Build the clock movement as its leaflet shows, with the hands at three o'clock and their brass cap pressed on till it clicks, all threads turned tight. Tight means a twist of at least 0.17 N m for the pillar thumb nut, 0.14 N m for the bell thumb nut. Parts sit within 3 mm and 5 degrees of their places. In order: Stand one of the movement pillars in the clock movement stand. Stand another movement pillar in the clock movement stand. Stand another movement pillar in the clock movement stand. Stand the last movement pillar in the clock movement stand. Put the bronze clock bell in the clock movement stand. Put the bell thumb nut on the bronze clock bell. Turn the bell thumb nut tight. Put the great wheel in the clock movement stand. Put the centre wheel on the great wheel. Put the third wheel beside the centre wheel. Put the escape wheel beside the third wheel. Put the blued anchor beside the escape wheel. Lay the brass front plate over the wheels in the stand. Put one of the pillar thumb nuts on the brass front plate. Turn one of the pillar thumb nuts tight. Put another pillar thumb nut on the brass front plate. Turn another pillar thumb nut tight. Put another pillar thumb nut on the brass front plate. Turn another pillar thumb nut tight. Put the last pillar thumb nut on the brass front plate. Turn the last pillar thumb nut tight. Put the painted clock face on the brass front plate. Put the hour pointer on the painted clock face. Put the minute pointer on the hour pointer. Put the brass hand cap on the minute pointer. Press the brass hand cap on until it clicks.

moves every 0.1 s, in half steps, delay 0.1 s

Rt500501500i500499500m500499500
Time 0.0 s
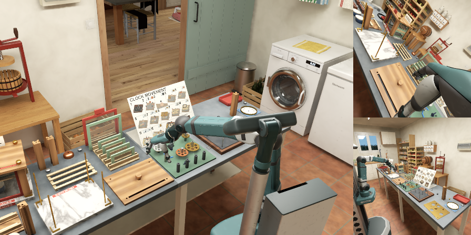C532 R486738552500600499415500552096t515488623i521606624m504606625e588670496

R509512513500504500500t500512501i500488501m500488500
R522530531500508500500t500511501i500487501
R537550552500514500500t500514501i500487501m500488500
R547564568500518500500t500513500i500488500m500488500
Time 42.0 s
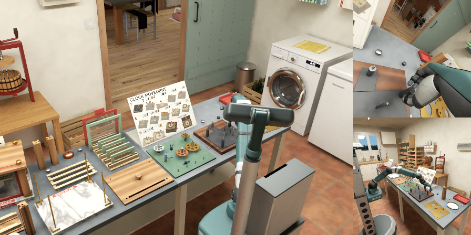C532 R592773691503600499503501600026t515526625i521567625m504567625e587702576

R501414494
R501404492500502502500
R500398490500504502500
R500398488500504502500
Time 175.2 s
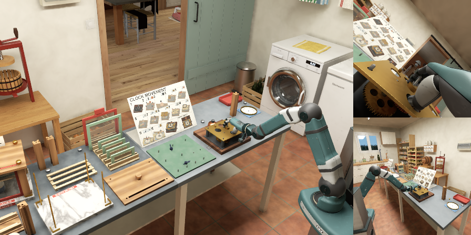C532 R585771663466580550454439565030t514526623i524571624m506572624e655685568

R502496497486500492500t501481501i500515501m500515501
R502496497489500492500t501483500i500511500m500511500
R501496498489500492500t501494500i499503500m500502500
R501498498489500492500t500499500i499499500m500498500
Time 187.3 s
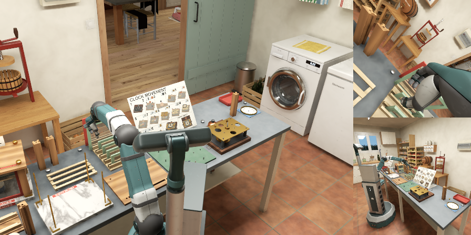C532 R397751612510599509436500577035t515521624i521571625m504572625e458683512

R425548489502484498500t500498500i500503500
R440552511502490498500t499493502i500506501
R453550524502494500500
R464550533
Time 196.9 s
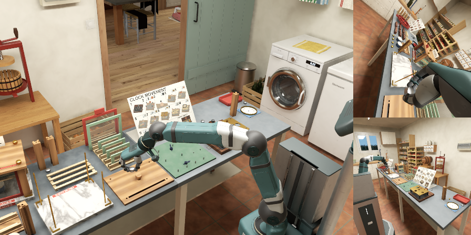C532 R462729518499599516400500498018t515529624i521562625m504563625e578675497

B428495559
B429496557
B432496554
B436496552
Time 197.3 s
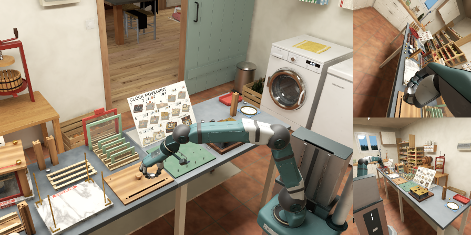C532 R484728509497599516402500481018t515529624i521562625m504563625e602675509

B440496550
B444497544
B448497541
R498500500 B453498537
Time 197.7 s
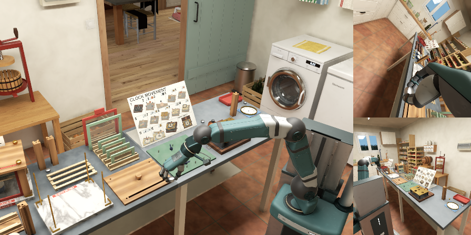C532 R504728505494599515406500466018t515529624i521562625m504563625e620675523

B458498533
B462499527
R500500500 B467499524
B473499519
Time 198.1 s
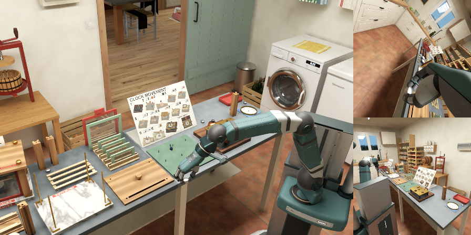C532 R518729504493599514410500457018t515529624i521562625m504563625e632676534

B479499515
R498500500 B485499510
B491499506
B496500502
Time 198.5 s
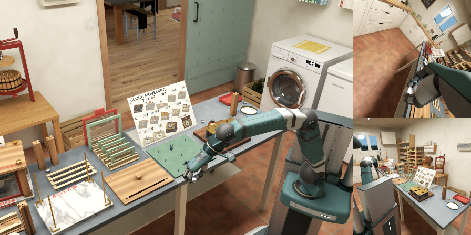C532 R525728505492599514412500452018t515529624i521562625m504563625e638676540

B499500494
B500500481
R500500502 B500500465
B500500450
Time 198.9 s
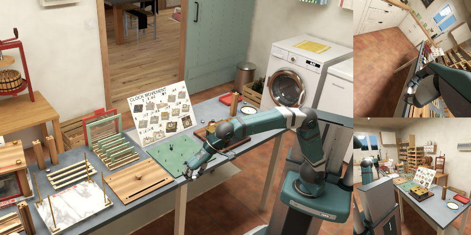C532 R524728510492599514411500454018t515529624i521562625m504563625e637676542

R500500502 B500500438
B500500430
R498500502 B500500425
B500500424
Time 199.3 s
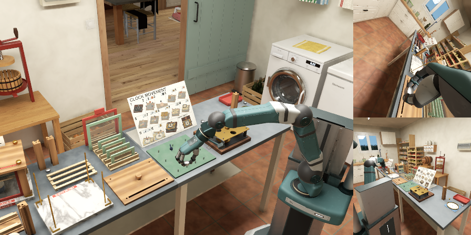C532 R517729536495599515405500470018t515529624i521562625m504563625e634675549

B500500427
B500500434
R502498499 B500500444
B499500457
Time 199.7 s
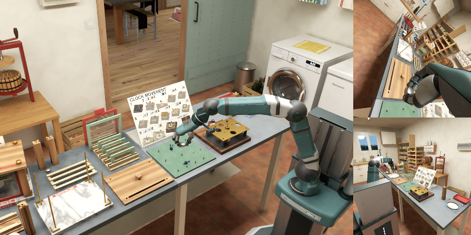C532 R514729569498599516401500490018t515529624i521562625m504563625e632676557

B499500472
R501500497 B499499487
hold
hold
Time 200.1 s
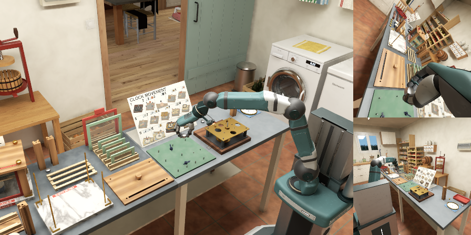C532 R516728583500599516400500499018t515529624i521562625m504563625e632675561

hold
hold
hold
R511510524500506500500 B500500500
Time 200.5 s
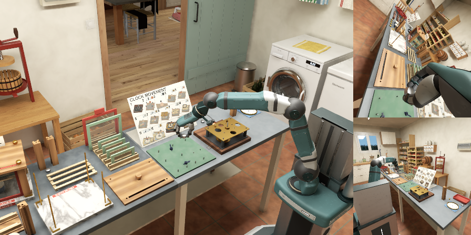C532 R516729583500599516400500499018t515529624i521562625m504563625e632675561

R524520551500510500500
R535530577500516500500
R541534590500518500500
R545538599500520500500
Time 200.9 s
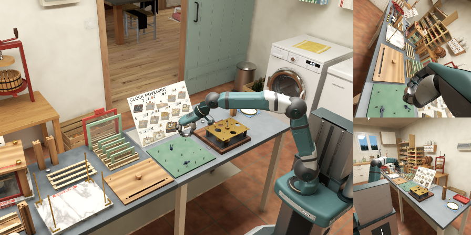C532 R520732591501599516400500505018t515529624i521562625m504563625e634675563

R546540601500522500500m500496498
R546540601500522500500t500508498i500497499
R546538601502520499500t500509498i500496499m500495498
R547538603502520499500
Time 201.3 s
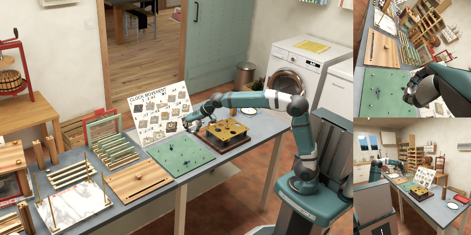C532 R529740611503599515402500520018t515529624i521562625m504563625e637674566

R547538603500522500500
R549540602500522500500
R547540603502520499500
R547538603502520499500
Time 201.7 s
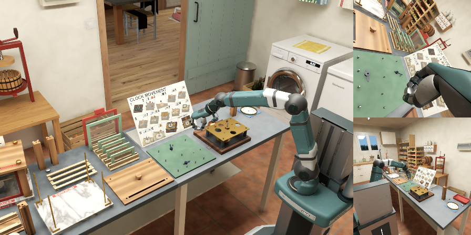C532 R538748631505599514406500535017t515529624i521562625m504563625e637675571

R547538603500520500500
R547536598500520500500
R545536592501518502500
R535534573503514501500
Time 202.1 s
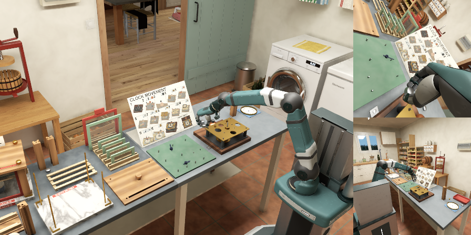C532 R547756651508599513412500548017t515529624i521562625m504563625e635678578

R523530547502508499500
R512520523
Rt500505499i500498500m500496499
R504500502
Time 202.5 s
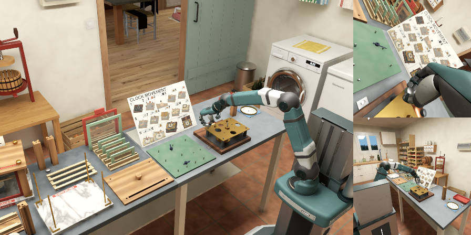C532 R552763661509599513416500554017t515529624i521562625m504563625e634680584

Ri500498499
Rt500506499
hold
R501500502
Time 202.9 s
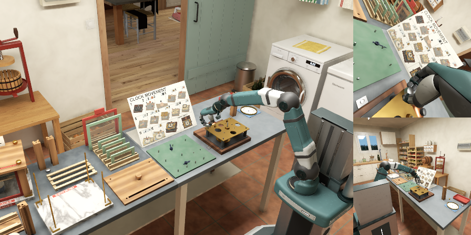C532 R553763661509599513416500554018t515529625i521562625m504562625e634680584

R504504502501496497500
R507506503500494493500
R508506502500494493500
R506506501500496493500
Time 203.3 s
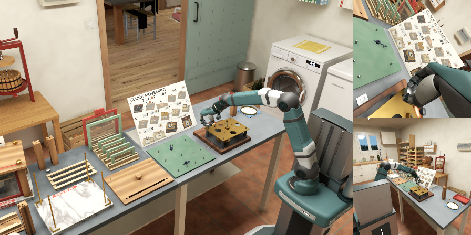C532 R554763662511598514415502552018t515529625i521562625m504562625e633680584

R503506501
R500508500
R500510500500500500500
R500508500
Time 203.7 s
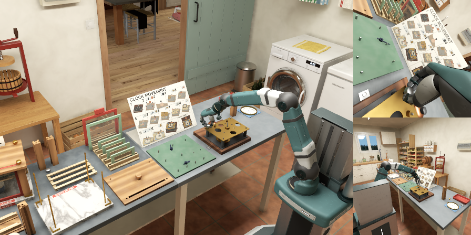C532 R554765662513598514414505550018t515529625i521562625m504562625e633681585

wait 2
Rt500504499i500499500m500498499
Rt500499500i500499500m500499500
Rt500498500i500502500m500502500
Rt500496500i500504500m500505500
Rt500494500i500508500m500508500
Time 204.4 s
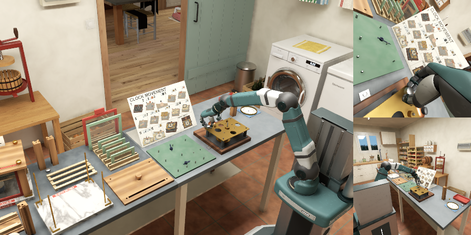C532 R554766662513598514414505550021t515527625i521563625m504563625e633681585

hold
Rt500498499
hold
Rt500501500
hold
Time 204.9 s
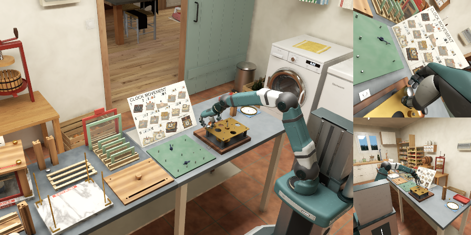C532 R554766662513598514414505550032t515523624i521570625m504571625e633681585

hold
R501500502498506504500
R501500502495514508500
R504500502492520510500
R504500502490522511500
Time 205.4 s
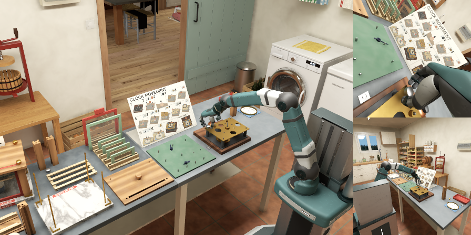C532 R555766662511599511417503555032t515523625i521570625m504571625e633681585

R503500505492524513500
R503500505492524513500
R505498504492520513500
R506498506492518510500
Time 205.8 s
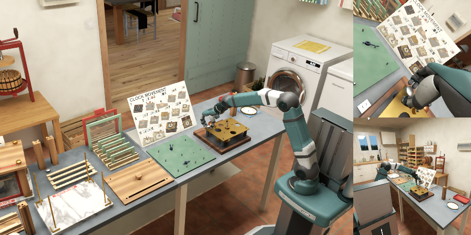C532 R555766663503600503427500568032t515523625i521570625m504571625e634680585

R519500519496514505500
R531502533498512501500
R511502536
R481500529500500500500
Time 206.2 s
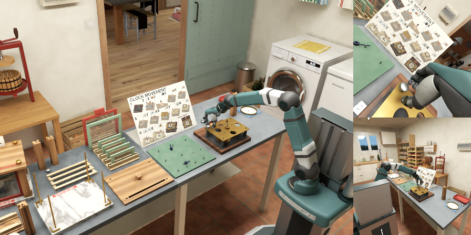C532 R559766667500600500434500575032t515523625i521570625m504571625e635680586

R463500505500494500500
R463500479500492500500
R461498466501490502500
R458500461501490502500t509503500
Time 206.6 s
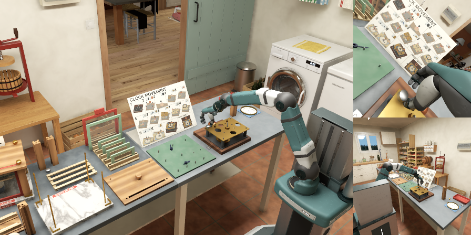C532 R553766667500600500431500573036t505519624i521570625m504571625e632683588

R476498456t515509500
R502498456500496500500t513516499
R528498458t503506499
R535500466500500500500t498500500
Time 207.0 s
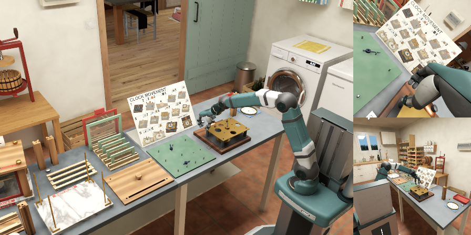C532 R550766658500600500428500569030t518525624i521570625m504571625e632681585

R537500495500506500500
R544500524500510500500
R550500541499512498500m500496499
R555500548499514498500m499489498
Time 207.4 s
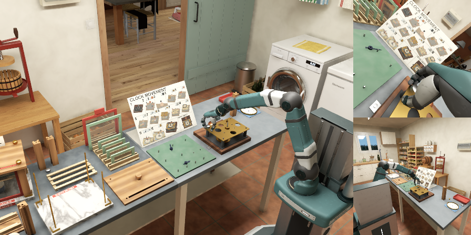C532 R557766658499600501430499572037t516524624i522571625m505581627e636678581

R531500549m500487497
R500500548i497487499m500495499
R471500540m500501500
R461500528500498500500i500499500
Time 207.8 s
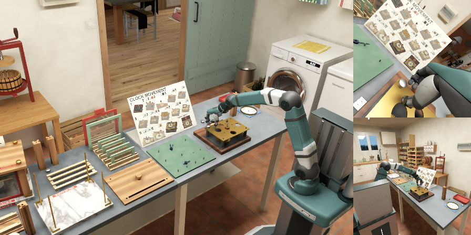C532 R560766667500600500434500575030t515523624i521570625m504568625e636680585

R461498502500496500500
R463500479501492502500
R459500467501490502500i500501500
R459500462500490500500t509502500
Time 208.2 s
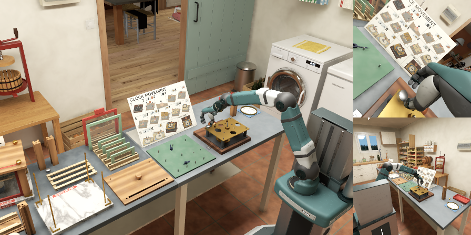C532 R553766667500600500431500573034t505520624i521570625m504570625e632683588

R475500454500494500500t515507501
R500502452501496502500t517515500
R527502457t505507500
R538498466t500501500
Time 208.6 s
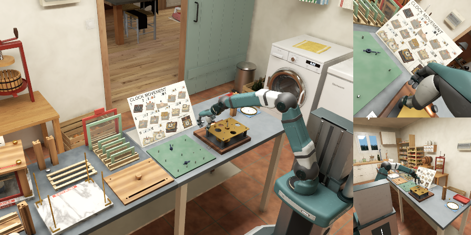C532 R550766658500600501428499569031t518524624i521570625m504570625e632681585

R538500497499506498500t497499500
R542500525499510498500
R551500543499514498500t498499500
R556502550500514500500m498490498
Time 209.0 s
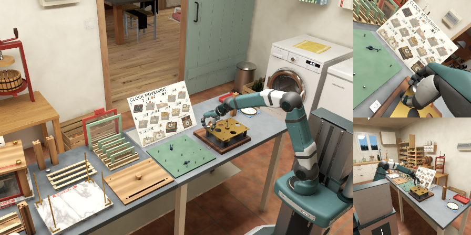C532 R556766658500600501430499571037t516524624i521571625m506581627e636678581

R533500548500510500500m499487497
R498500544i498487499m499495499
R468500539m500500501
R459502529499498498500i500499500m500502501
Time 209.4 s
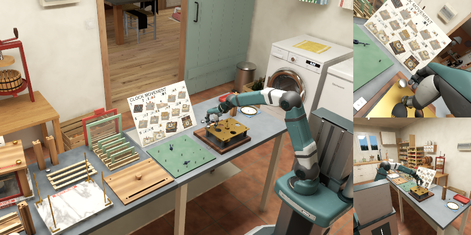C532 R560766667500600500434499575031t515523624i521570625m504568625e636679585

R462498503500494500500
R463498479500492500500i500502500
R461498466501492502500
R459500462501492502500t509502501
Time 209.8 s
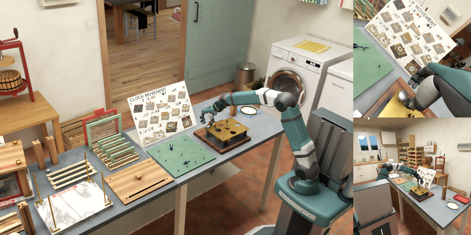C532 R553766667500600500431500572035t504520624i521570625m504570625e632683588

R477502453501492502500t515507501
R500502452t517515500
R527500457t506508499
R536498467t500501500
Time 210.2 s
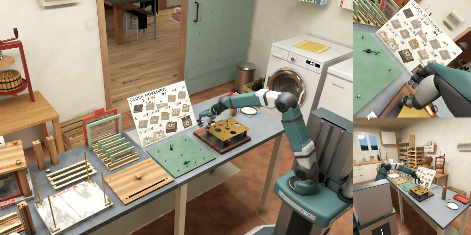C532 R550766658500600501428499569031t518524624i521570625m504570625e632681585

R538500497499504498500t497499500
R542500525499510498500t497498500
R551502543499514498500t498499500
R557502549499514498500m498490498
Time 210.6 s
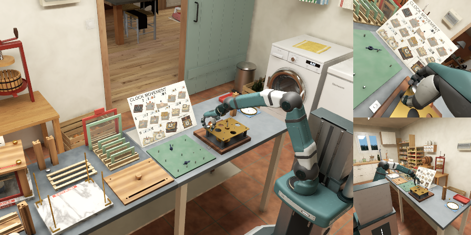C532 R556766658499600501430499572037t516524624i521571625m506581627e636678581

R532502546499510498500m499487497
R498502544i498487499m500496499
R469502541m500501500
R463502531500498500500i500499500
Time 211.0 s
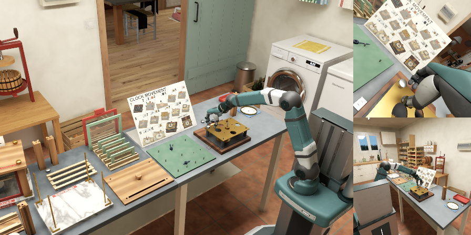C532 R560766667500600500434500575031t515523624i521570625m504568625e636680585

R475500516
hold
Ri500501500
hold
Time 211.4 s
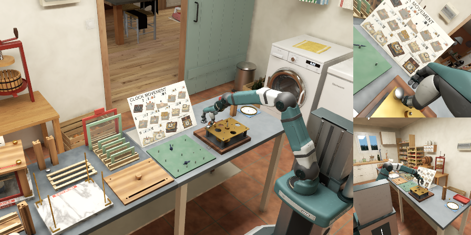C532 R556766670500600500434500575031t515523624i521570625m504570625e633683589

R497500499
R484498486500496500500
R471498474500492500500
R461500466500490500500
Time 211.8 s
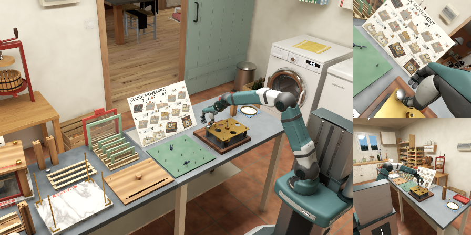C532 R554766669500600500432500574032t510523624i521570625m504570625e632683589

R459500460500490500500t509501501
R477500453t515505501
R499500451499496503500t519514501
R525502458
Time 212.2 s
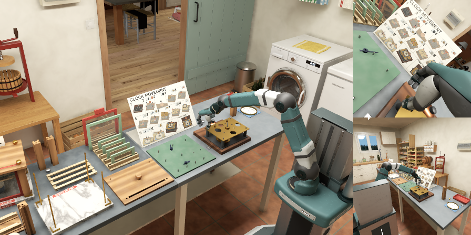C532 R548766660500600500428500569035t514520625i521570625m504570625e631682586

R538498466500500500500t501502500
R540500496499504498500t498499500
R543500527499510498500
R550502544499514498500
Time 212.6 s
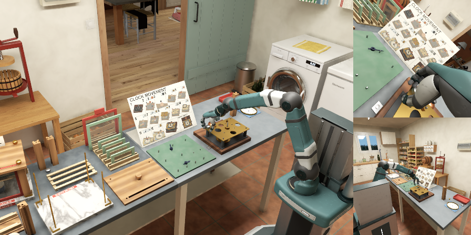C532 R555766656500600501429499570033t516524624i521570625m506575626e636678581

R556502550497514499500m498490498
R532502546499510498500m499488498
R498502544i498488499m500496500
R468502539m500500501
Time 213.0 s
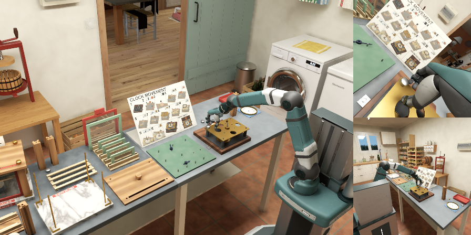C532 R562766665500600500434500575032t516524624i521572626m504569625e637679584

R459502529500498500500i500499500m500502500
R461500502500494500500
R463498479501492502500
R459498467501492502500t502501500i500501500
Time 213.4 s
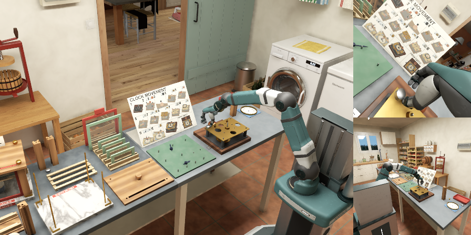C532 R554766669500600500432500573033t511522624i521569625m504570625e632683589

R459500462500490500500t509502500
R477500453500492500500t515507501
R502502451t518516500
R528500455t506508499
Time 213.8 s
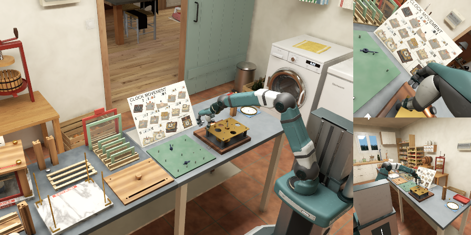C532 R548766660501600500428500569034t515521625i521570625m504570625e631682586

R539498465t500501500
R541500493500504500500t497498500
R544500524500510500500
R551502543499514498500t498499500
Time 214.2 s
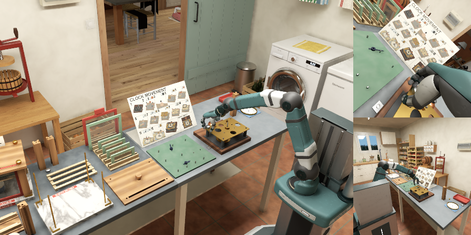C532 R555766655499600501429499570033t516524624i521570625m506575626e636678581

R560504552499514498500m497491499
R535504554499510498500m498484497
R505504556i496488499m500489498
R473502546i498490498m500498499
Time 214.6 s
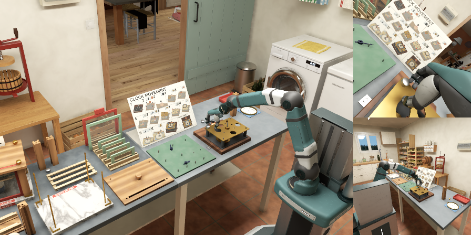C532 R561766665500600501434499575033t515523624i521573626m504569625e637678583

R459502529500498500500i500498499m500502500
R460498504500496500500i500501500m500503501
R463498479500492500500
R461500466500490500500
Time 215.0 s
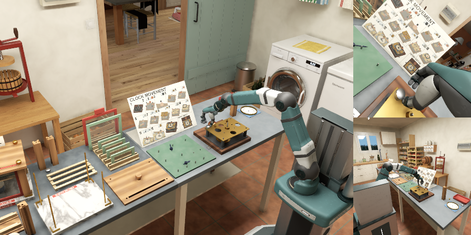C532 R554766669500600500432500574032t511522624i521570625m504570625e632683589

R459500460501490502500t508502501
R477500453501494502500t515504501
R499502448498496501500t520511502
R524506456t514510500
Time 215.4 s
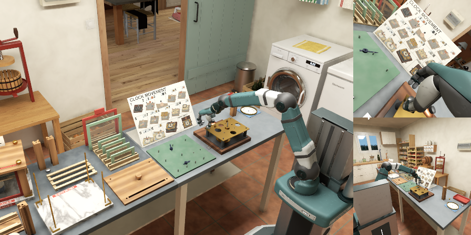C532 R549766660500600501428500569035t512520624i521570625m504570625e631682586

R540500467t503502500
R545498492500506500500t499499500
R544500524500510500500
R551502543500514500500m499496499
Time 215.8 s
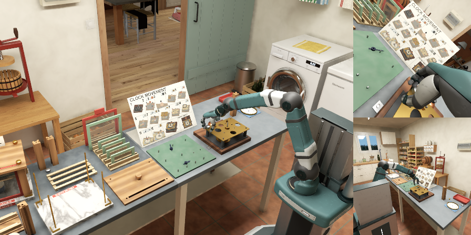C532 R555766655500600501429499570034t517524624i521570625m506575626e636678581

R561502554499514498500m497492498
R536504553499510498500m498484497
R505506556i495488499m499489497
R473502546i498490499m500499500
